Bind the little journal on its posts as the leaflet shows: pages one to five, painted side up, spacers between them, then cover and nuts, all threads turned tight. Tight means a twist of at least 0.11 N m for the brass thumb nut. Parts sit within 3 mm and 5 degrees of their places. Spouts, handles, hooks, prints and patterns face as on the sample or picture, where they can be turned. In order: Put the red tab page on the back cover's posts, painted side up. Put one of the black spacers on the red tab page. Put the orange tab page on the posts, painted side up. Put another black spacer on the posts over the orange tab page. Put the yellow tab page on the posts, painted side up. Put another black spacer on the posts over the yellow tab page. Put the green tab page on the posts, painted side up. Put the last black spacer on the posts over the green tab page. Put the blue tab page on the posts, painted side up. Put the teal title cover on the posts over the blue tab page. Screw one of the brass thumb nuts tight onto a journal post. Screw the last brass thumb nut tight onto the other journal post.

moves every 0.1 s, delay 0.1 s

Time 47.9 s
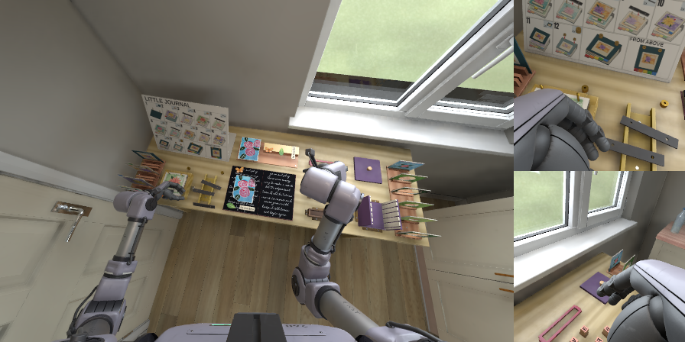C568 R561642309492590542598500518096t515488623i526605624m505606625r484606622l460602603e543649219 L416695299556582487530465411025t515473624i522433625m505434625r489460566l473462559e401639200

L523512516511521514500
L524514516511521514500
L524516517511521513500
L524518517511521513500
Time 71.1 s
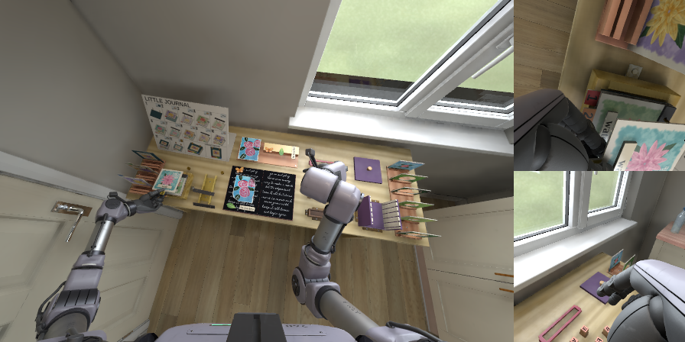C568 R561642309492590542598500518096t515488623i526605624m505606625r484606622l460602603e543649219 L388703304570516570511401512000t515461623i521448625m505449625r488458556l472461551e389630207

L500505500
L499504500
L500503500
L500502500
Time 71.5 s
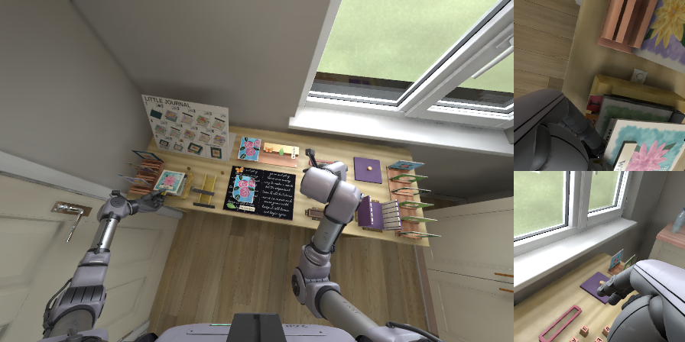C568 R561642309492590542598500518096t515488623i526605624m505606625r484606622l460602603e543649219 L388706304570521569514402515000t515461623i521448625m505449625r488458556l472461551e391631209

L500502500500499501500
L500502500500500501500
L500502499500501500500
L499502500500502499500
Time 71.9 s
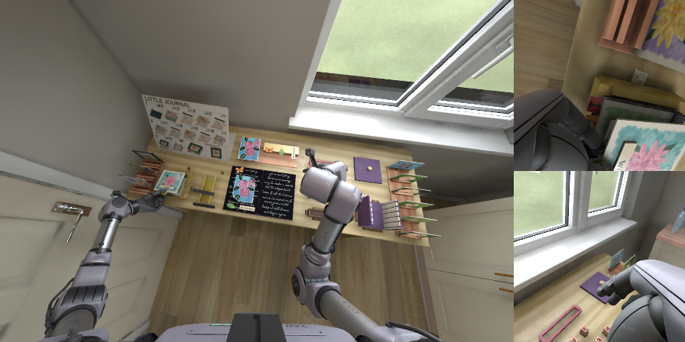C568 R561642309492590542598500518096t515488623i526605624m505606625r484606622l460602603e543649219 L388707304569521569515402515000t515461623i521448625m505449625r488458556l472461551e391632209

L498501501499502500500
L500500502497501501500
L502500502495498501500
L502501501494498501500
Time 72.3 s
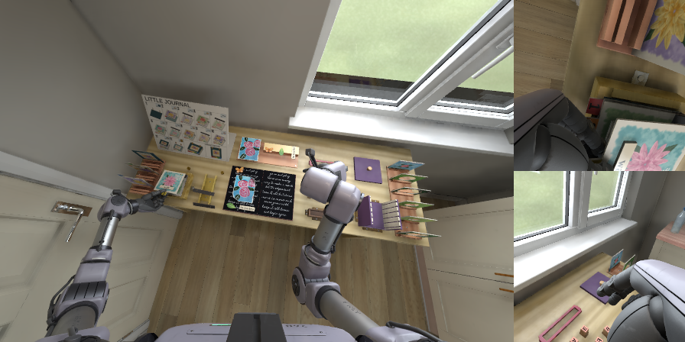C568 R561642309492590542598500518096t515488623i526605624m505606625r484606622l460602603e543649219 L387707305571523567515403517000t515461623i521448625m505449625r488458556l472461551e392632211

L501502500494499501500
L500501501
L500501501499500500500
hold
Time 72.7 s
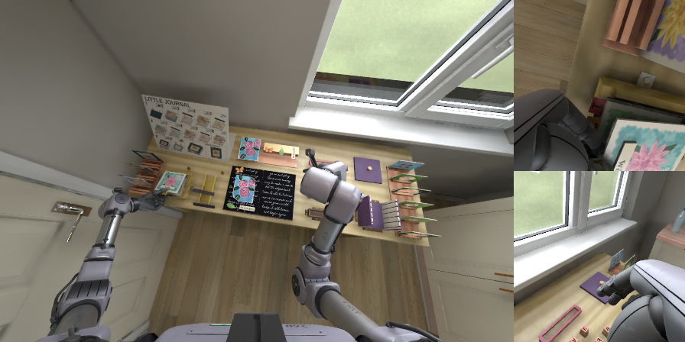C568 R561642310492590542598500518096t515488623i526605624m505606625r484606622l460602603e543649219 L388708305569528566516404524000t515461623i521448625m505449625r488458556l472461551e393632212

L500500500
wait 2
Lt501490497i500506498m500504498
Lt500501500i500501500m500501500
Li500499500m500499500
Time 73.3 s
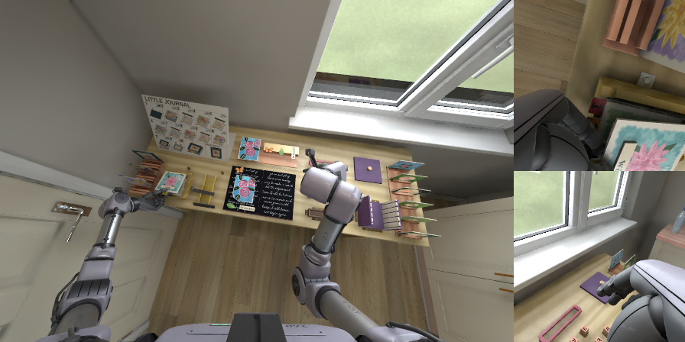C568 R561642309492590542598500518096t515488623i526605624m505606625r484606622l460602603e543649219 L388708305569529566516404525000t515461623i521448625m505449625r488458556l472461551e393633212

hold
Lt500500499i500499500m500499500
Li500499500m500498500
Lt500501500i500498500
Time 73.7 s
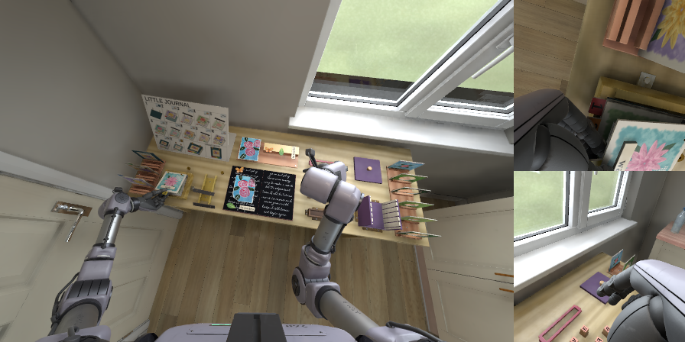C568 R561642309492590542598500518096t515488623i526605624m505606625r484606622l460602603e543649219 L388708305569529566516404525001t515463624i521447626m505448625r488458556l472461551e393633212

Lt500501500
L500499500
L500498500i500497500m500497500r500501504l500501504
L499499497t500500501r500501505l500502505
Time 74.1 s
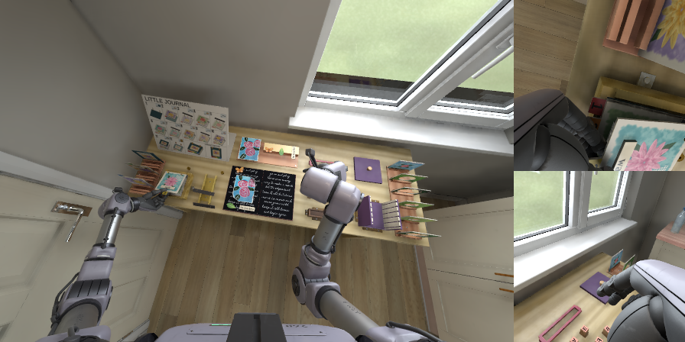C568 R561642309492590542598500518096t515488623i526605624m505606625r484606622l460602603e543649219 L388708305569529566516404525003t515464623i521445626m505446625r488458556l472461551e393633212

L499501492t500499501m500497500r500501505l500502505
L498502488r500501506l500501504
L498502487l500500503
L498504488
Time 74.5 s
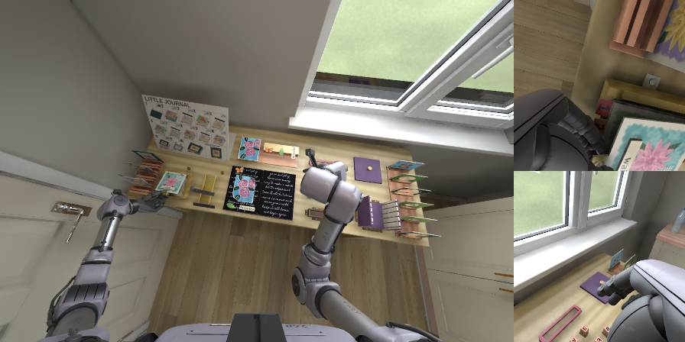C568 R561642309492590542598500518096t515488623i526605624m505606625r484606622l460602603e543649219 L387708302569529566516404525006t515464624i521442626m505443625r489460562l473463557e392632209

L498507489r500500502
L498510491r500500501l500500501
L499511493
L499509492
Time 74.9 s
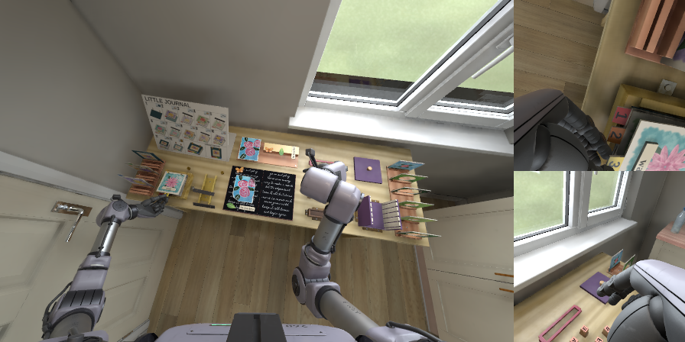C568 R561642309492590542598500518096t515488623i526605624m505606625r484606622l460602603e543649219 L386711297569529566516404525006t515463624i521442626m505443625r489460566l473462559e391631207

L498507488
L497500483500502501500
L498491480501504503500
L502483483504509506500t500504500i500497500m500497500
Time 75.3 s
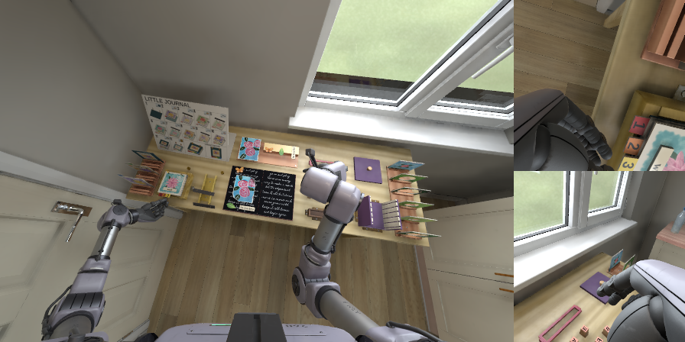C568 R561642309492590542598500518096t515488623i526605624m505606625r484606622l460602603e543649219 L386713292570529566517404524006t515463624i521442626m505443625r489460566l473462560e390631204

L509478491507516510500t500507500i501494500m500493500
L513476498509520513500t500509500i501491500m500491500
L514477500509521514500t500507500
L514478501509522514500
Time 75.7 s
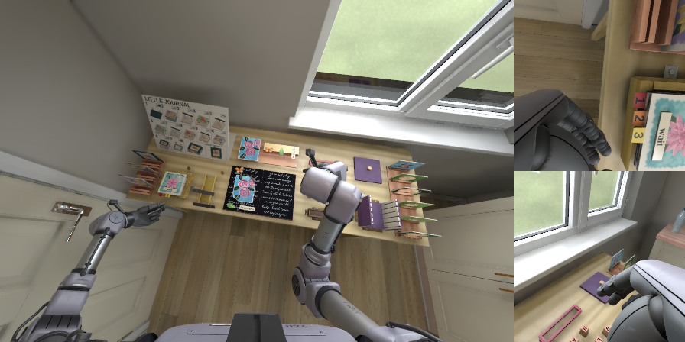C568 R561642310492590542598500518096t515488623i526605624m505606625r484606622l460602603e543649219 L389705287578534553534407511017t515469624i522437626m505437625r489460566l473462560e384624195

L515480502509522514500i500499500
L515483503510521514500
L515486503509521514500
L516488503509521514500
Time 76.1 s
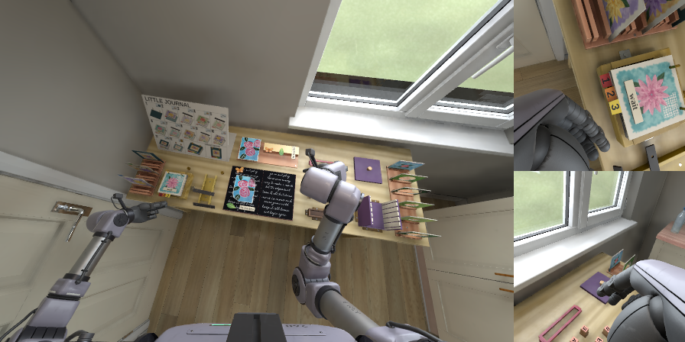C568 R561642309492590542598500518096t515488623i526605624m505606625r484606622l460602603e543649219 L396697287583546532553417484025t515473624i522433626m505433625r489460566l473462560e381620191

L516490505509521513500
L517493505509521513500
L517494507509521514500
L518497507509521514500
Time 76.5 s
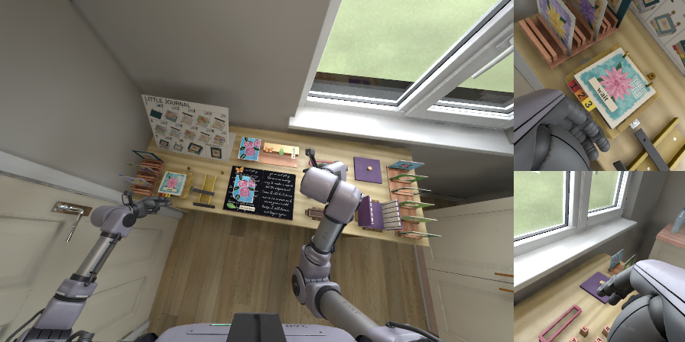C568 R561642310492590542598500518096t515488623i526605624m505606625r484606622l460602603e543649219 L402693288578561512559433455025t515473624i522433626m505433625r489460566l473462560e384623191

L518499508509522514500
L519502508509521514500
L519504509510521514500
L519506510509521514500
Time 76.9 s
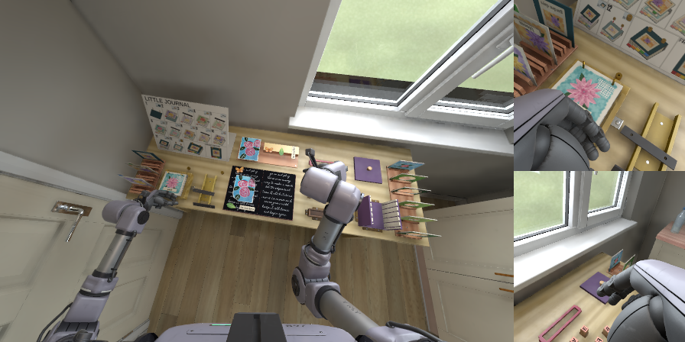C568 R561642309492590542598500518096t515488623i526605624m505606625r484606622l460602603e543649219 L410693291565576498553453429025t515473624i522433626m505433625r489460566l473462560e394632191

L519508511509521514500
L520511511509521514500
L520514511509521514500
L519516512509521514500
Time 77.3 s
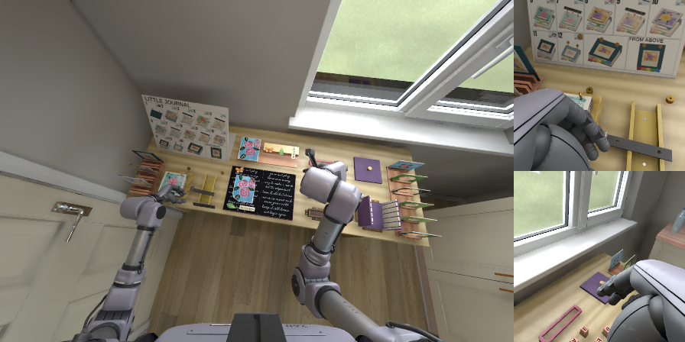C568 R561642309492590542598500518096t515488623i526605624m505606625r484606622l460602603e543649219 L417697295545589492534474410025t515473624i522433626m505433625r489460566l473462560e409642195

L520518513509522514500
L520521513509521515500
L520524514509521515500
L521526515509522515500
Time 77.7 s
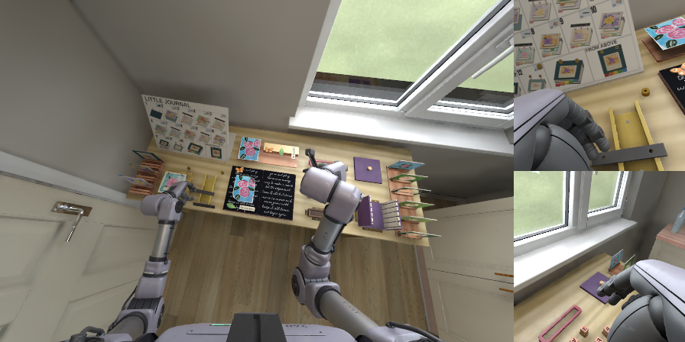C568 R561642309492590542598500518096t515488623i526605624m505606625r484606622l460602603e543649219 L425705301523597493507492401025t515473624i522433626m505433625r489460566l473462560e425649200

L520526515510522514500
L515520511508516511500
L507510505503507505500
hold
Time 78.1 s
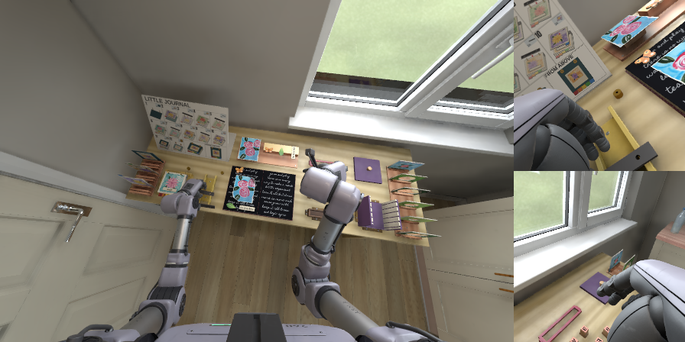C568 R561642309492590542598500518096t515488623i526605624m505606625r484606622l460602603e543649219 L432716307502600502478503403025t515473624i522433626m505433625r489460566l473462560e438651205

L499499500500500500500
hold
L500506499
L500516500
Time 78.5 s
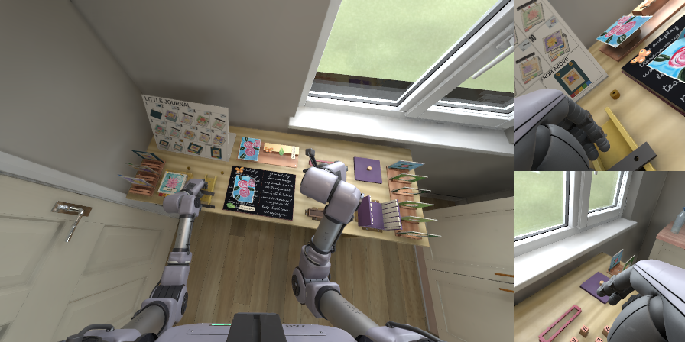C568 R561642309492590542598500518096t515488623i526605624m505606625r484606622l460602603e543649219 L433716308501600503476503403025t515473624i522433626m505433625r489460566l473462560e438651206

L500519500
L500515500
L500508500
L500503500
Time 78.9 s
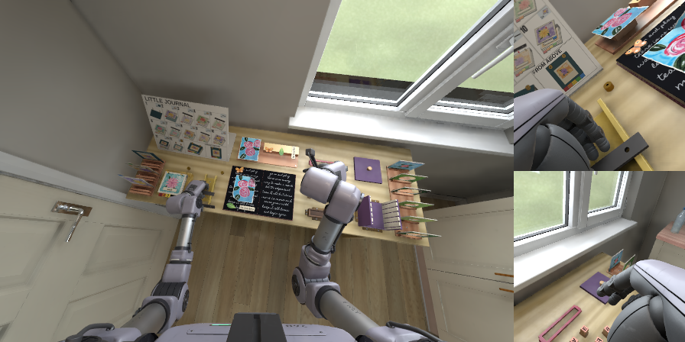C568 R561642309492590542598500518096t515488623i526605624m505606625r484606622l460602603e543649219 L433723308501600503476503403025t515473624i522433626m505433625r489460566l473462560e439651208

hold
hold
Lt500496500i500504500m500503500
Lt500495500i499506500m500505500
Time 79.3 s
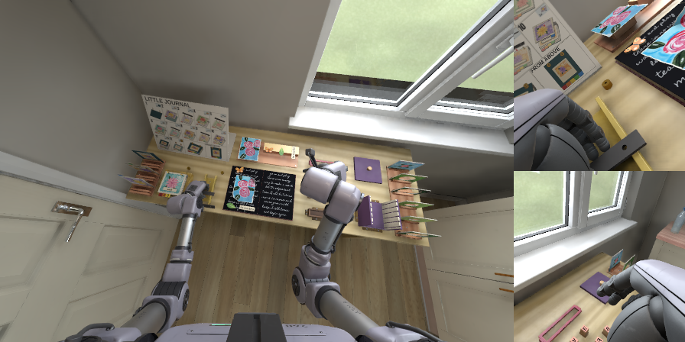C568 R561642309492590542598500518096t515488623i526605624m505606625r484606622l460602603e543649219 L433724308501600503476503403025t515473624i522433626m505433625r489460566l473462560e439651208

Lt500495500i499506500
Lt500496500i499506500m500505500
Lt500501500i500501500m500502500
Lt500495499i500503499m500501499l500500499
Lt501490497i500505498m500502498r500500497l500500498
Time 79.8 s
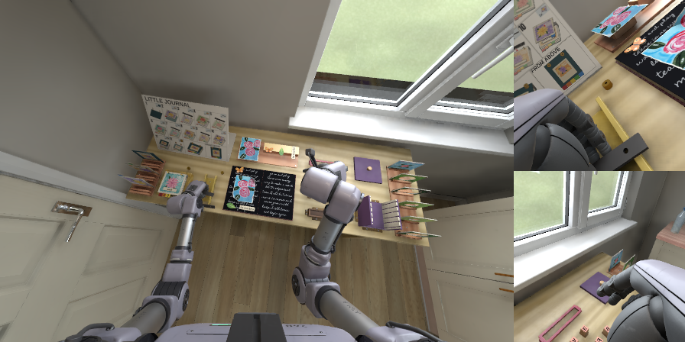C568 R561642309492590542598500518096t515488623i526605624m505606625r484606622l460602603e543649219 L433723308501600503476503403016t515470625i522439626m505438626r489460566l473462560e439651208

Lt501488496m500503498l500500497
L499487501t501489497i500506498m500505499r500500497
L498465502r500500497l500500498
L489456507i499507498r500500497l500500498
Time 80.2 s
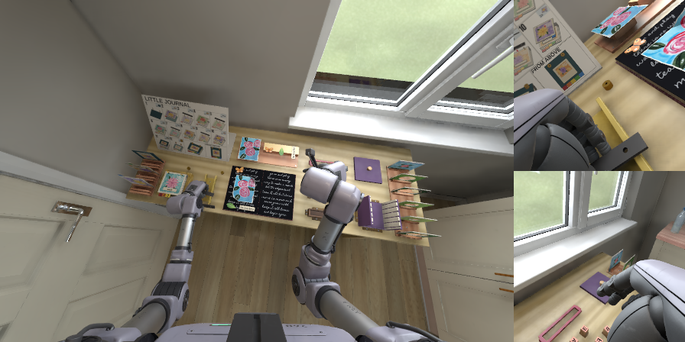C568 R561642309492590542598500518096t515488623i526605624m505606625r484606622l460602603e543649219 L432721308501600503476503403015t515468624i522439626m505438625r489460563l473462557e438651207

L474464516500499500500m500505498l500500498
L462476526r500500497l500500498
L457488530500498500500
L454494530m500504498r500499497l500499498
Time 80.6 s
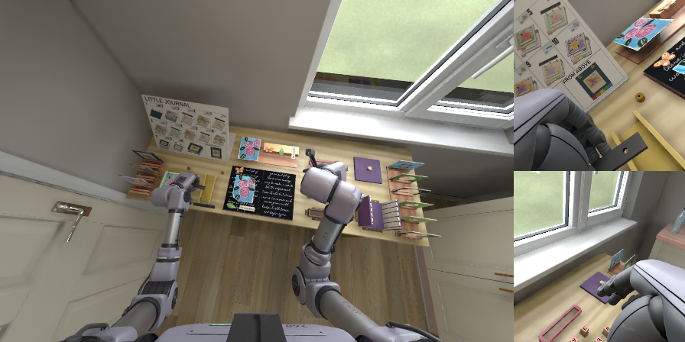C568 R561642309492590542598500518096t515488623i526605624m505606625r484606622l460602603e543649219 L423706314501600503477503403015t515469624i522439626m505439625r489460560l473462555e429650211

L454495530500498500500
L456496529
L461499526t502489497r500499499l500499498
L473501517
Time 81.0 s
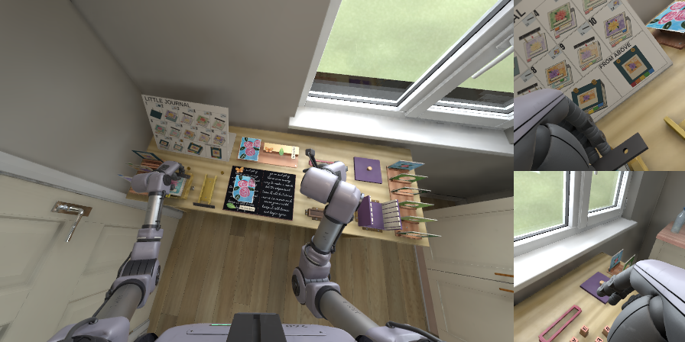C568 R561642310492590542598500518096t515488623i526605624m505606625r484606622l460602603e543649219 L403704327501600503480503402015t515469624i522439626m505439625r488459557l473462553e416644226

L488501508
Lr500499499l500499499
hold
hold
